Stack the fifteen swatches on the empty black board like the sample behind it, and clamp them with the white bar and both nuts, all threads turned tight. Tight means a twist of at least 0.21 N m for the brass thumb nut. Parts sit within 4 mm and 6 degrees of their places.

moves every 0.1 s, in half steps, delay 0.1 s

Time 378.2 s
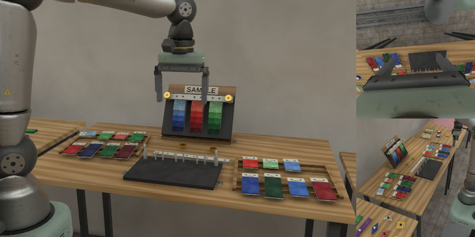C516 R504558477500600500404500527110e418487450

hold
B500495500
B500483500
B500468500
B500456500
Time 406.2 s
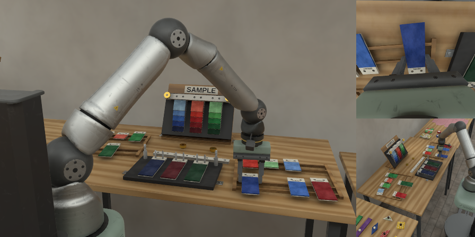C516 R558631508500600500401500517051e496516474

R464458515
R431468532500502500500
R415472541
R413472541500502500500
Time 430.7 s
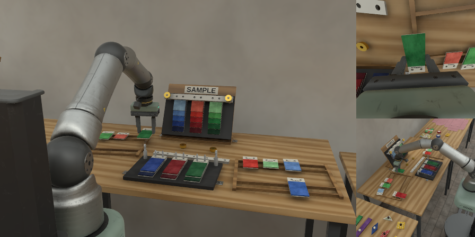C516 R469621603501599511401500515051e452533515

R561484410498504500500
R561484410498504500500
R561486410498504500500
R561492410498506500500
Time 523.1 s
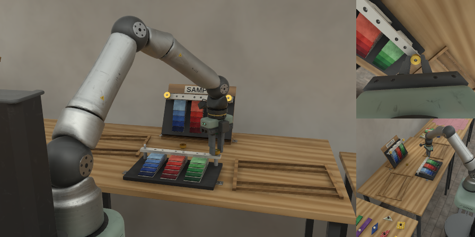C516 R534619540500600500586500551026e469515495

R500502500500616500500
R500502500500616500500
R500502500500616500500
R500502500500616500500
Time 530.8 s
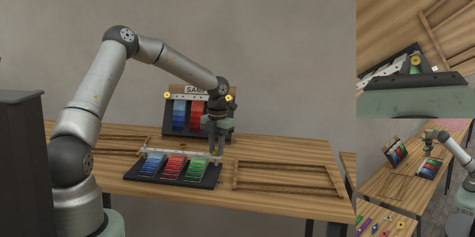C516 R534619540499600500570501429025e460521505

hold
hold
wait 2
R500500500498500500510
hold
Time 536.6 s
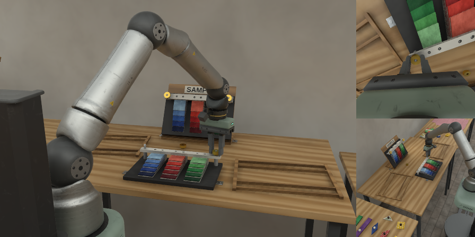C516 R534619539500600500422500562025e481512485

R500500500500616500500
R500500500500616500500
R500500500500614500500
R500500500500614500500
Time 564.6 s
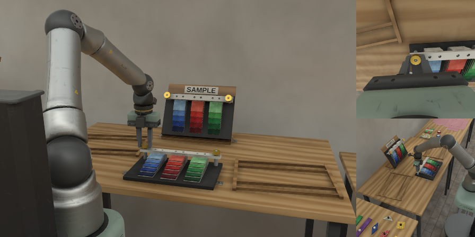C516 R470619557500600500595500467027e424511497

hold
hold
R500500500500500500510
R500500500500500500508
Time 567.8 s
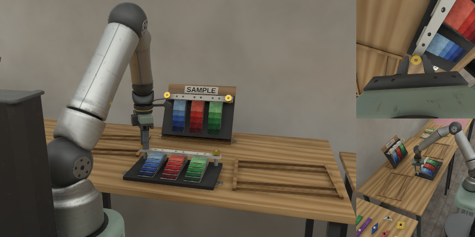C516 R470619557500600500539500408035e471507484

R500500500500394500500
R500500500500434500500
R500500500500478500483
hold
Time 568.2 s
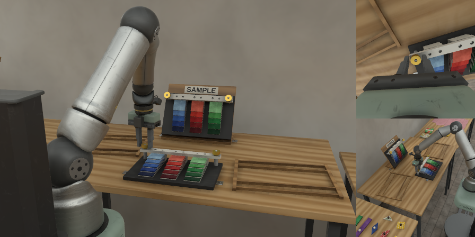C516 R470619557500600500590500457035e478509483

hold
hold
R498500500500508500500
R498502500500548500500
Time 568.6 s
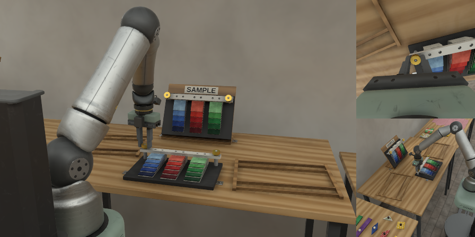C516 R470619557500600500591500458027e478509483

R498502500500592500500
R498502500500610500500
R498502500500612500500
R498502500500614500500
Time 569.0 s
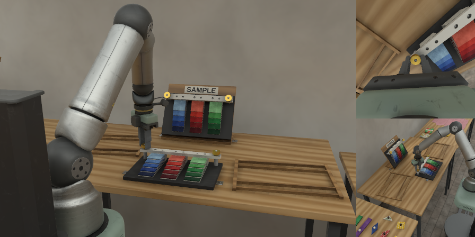C516 R471619557500600500553500415027e472507484

R498502500500614500500
R498502500500614500500
R498502502500614500500
R498502502500614500500
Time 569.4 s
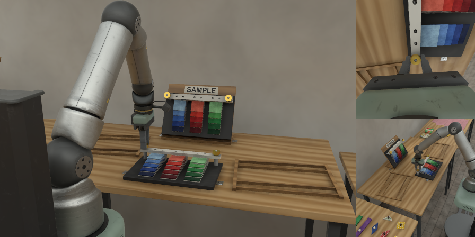C516 R471619557500600500470500405027e465505486

R498502502500612500500
R498502502500612500500
R498502502500614500500
R498502502500614500500
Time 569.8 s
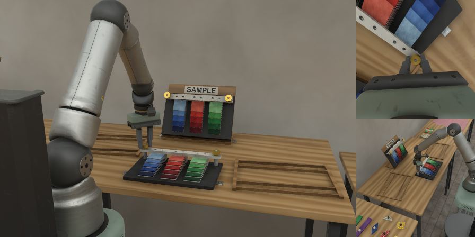C516 R470619557500600500408500461027e457504487

R500502502502612500500
R500502502502612500500
R500502502500614500500
R500502502500614500500
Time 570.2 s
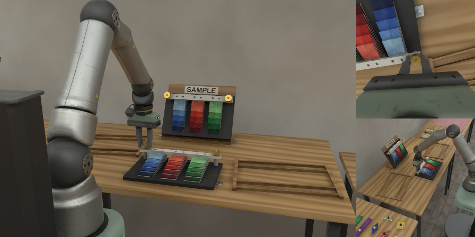C516 R470619557500600500411500546027e451504489

R500502502500612500500
R500502502500612500500
R500502502500614500500
R500502502500614500500
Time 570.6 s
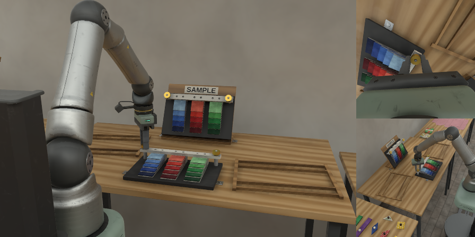C516 R470619557500600500477500597027e444505491

R500502502500612500500
R500502500500612500500
R500502500500612500500
R500502500500614500500
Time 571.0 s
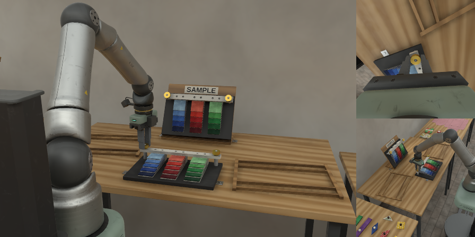C516 R470619557500600500560500580027e436506493

R500502500500614500500
R500502500500612500500
R500502500500612500500
R500502500500612500500e453524517
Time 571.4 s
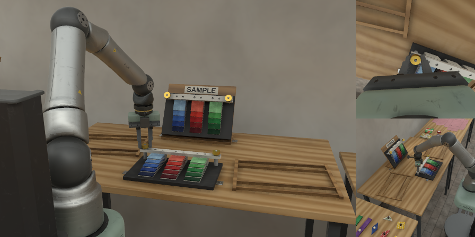C516 R470619557500600500600500506027e428509496

R500502498500606500500e433538524
R500502500500566500500
R500502500500522498500
hold
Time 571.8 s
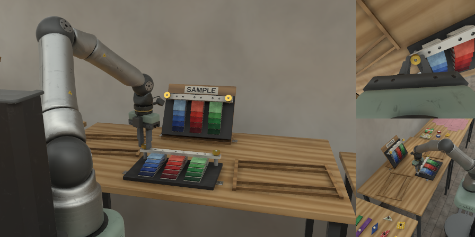C516 R470619557500600501580501440025e418515499

hold
R500502500498500500510
hold
hold
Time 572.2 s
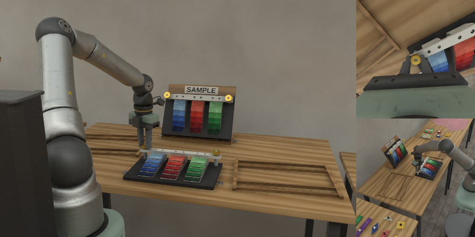C516 R470619557500600501579500439033e417515499

hold
R500498500500494500500
R500500500500456500500
R500500500500418500500
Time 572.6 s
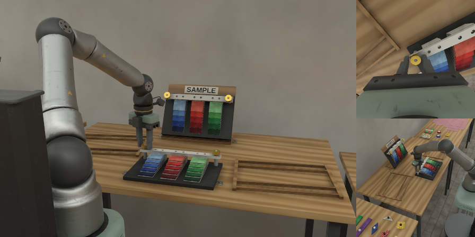C516 R470620557500600500580500440035e417515499

R500500500500402500500
R500498500500398500500e530484489
R500500500500398500500
R500500500500398500500
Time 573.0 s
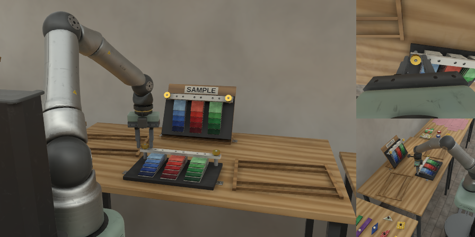C516 R470620557500600500600500506035e424511497

R500500500500398500500
R500500500500406500500
R500500500500442500500
R500500500500482500483
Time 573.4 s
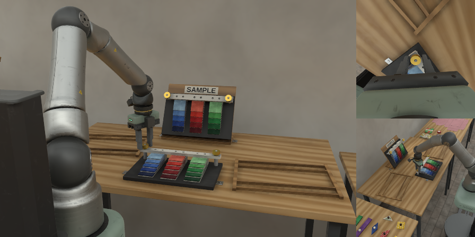C516 R470620557500600500568499573035e431508495

hold
hold
hold
R500500500500506500500
R500500500500534500504
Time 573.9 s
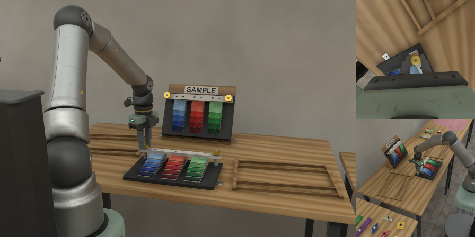C516 R470620557500600500561500579025e432508494

R500500500500560500500
R500500500500546500500
hold
hold
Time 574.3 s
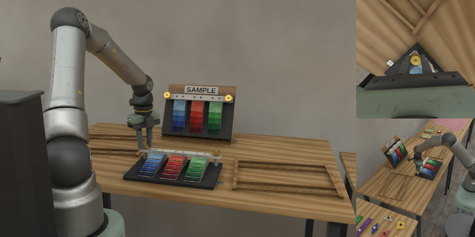C516 R470620557500600500581500559027e429509495

hold
hold
R500500500500502500513
hold
hold
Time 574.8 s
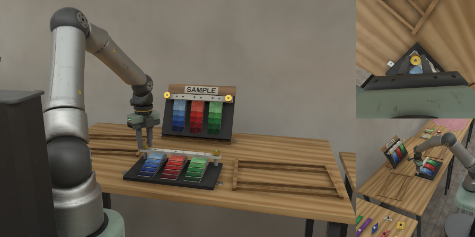C516 R470620557500600500582500558040e429509495

hold
R500488500
R500470500
R500446494500500500530
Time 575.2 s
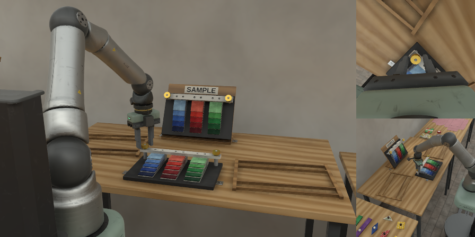C516 R470618557500600500582500557040e429508495

R495426482
R491414474
R491410474
R495422478
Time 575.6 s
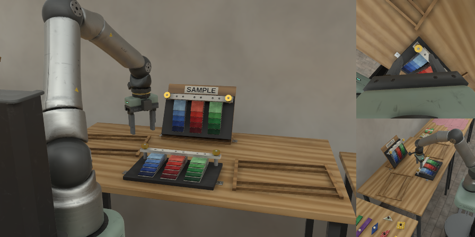C516 R469601553500600501582499557070e429501485

R495442482
R498466490
R498486496
hold
